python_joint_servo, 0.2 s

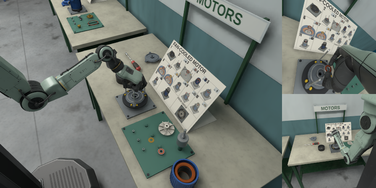R joints -11 11 95 -27 -79 46, 639 28 105, 2 0 -100, 81 -59 1, 13, tips 23 33 129, 24 77 131, 8 54 76, -13 52 67. Torso joints 780. Base. Camera 343 -642 835, 31 62 -72, 89 -45 0
arm.servo_j([-0.191, 0.194, 1.658, -0.470, -1.385, 0.803])
arm.gripper.move(0.013)
arm.move_thumb(0.023, 0.033, 0.129)
arm.move_index(0.024, 0.077, 0.131)
arm.move_middle(0.008, 0.054, 0.076)
arm.move_ring(-0.013, 0.052, 0.067)
torso.move(0.780)
base.move(0.000, 0.000, 0.000)

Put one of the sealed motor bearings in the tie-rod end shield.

arm.servo_j([-0.189, 0.189, 1.653, -0.468, -1.371, 0.807])
arm.gripper.move(0.000)
arm.move_thumb(0.023, 0.040, 0.126)
arm.move_index(0.025, 0.068, 0.127)
arm.move_middle(0.008, 0.054, 0.077)
